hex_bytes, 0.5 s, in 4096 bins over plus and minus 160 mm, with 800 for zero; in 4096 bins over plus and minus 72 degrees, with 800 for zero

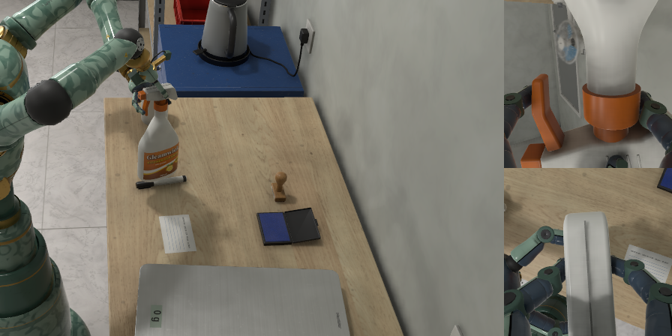R -99 994 1430, 41 87 28, 57 0 -82, 17, tips 0 -14 96, 0 14 96. L -111 1032 1423, 58 20 -79, 82 -10 57, 57, tips 0 33 96, 0 -35 97. Camera 1314, 7 64 76, 99 -11 0

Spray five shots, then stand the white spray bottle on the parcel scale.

802802803800800800F8E8008008008008008008037FC8008008008002D08008908018007867FC
